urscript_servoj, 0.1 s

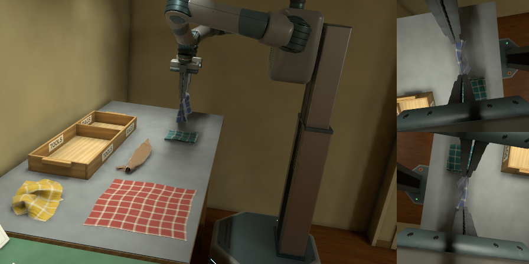R joints 85 44 -99 119 83 -69 -14, 514 -149 169, 0 21 -98, 100 -1 0, 2. L joints 100 12 -117 108 91 -58 4, 511 -30 166, 0 -9 -100, -100 1 0, 4. Torso joints 801. Base. Camera 253 1677 604, 9 -94 -34, -99 -13 10
servoj([1.4826, 0.7718, -1.7263, 2.0824, 1.4570, -1.2117, -0.2482]) # right
rq_move(250) # right
servoj([1.7472, 0.2010, -2.0443, 1.8861, 1.5950, -1.0132, 0.0622]) # left
rq_move(247) # left
set_torso([0.801])
set_base([0.000, 0.000, 0.0000])

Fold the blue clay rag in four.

servoj([1.4822, 0.7717, -1.7266, 2.0823, 1.4560, -1.2116, -0.2480]) # right
rq_move(252) # right
servoj([1.7478, 0.2042, -2.0450, 1.8871, 1.5948, -1.0132, 0.0608]) # left
rq_move(252) # left
set_base([0.000, 0.000, 0.0002])
